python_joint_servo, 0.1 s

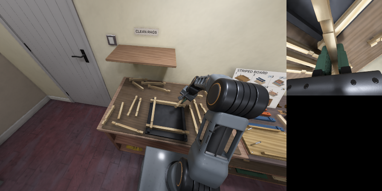R joints 8 27 101 16 47 16, 540 -26 943, 12 18 -98, 54 81 22, 15. Torso joints 480. Base. Camera 17 182 1506, 66 13 -74, 20 -98 0
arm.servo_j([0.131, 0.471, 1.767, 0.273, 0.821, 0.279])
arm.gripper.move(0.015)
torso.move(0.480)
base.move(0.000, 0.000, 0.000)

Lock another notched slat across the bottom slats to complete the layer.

arm.servo_j([0.132, 0.352, 1.918, 0.211, 0.839, 0.155])
arm.gripper.move(0.000)
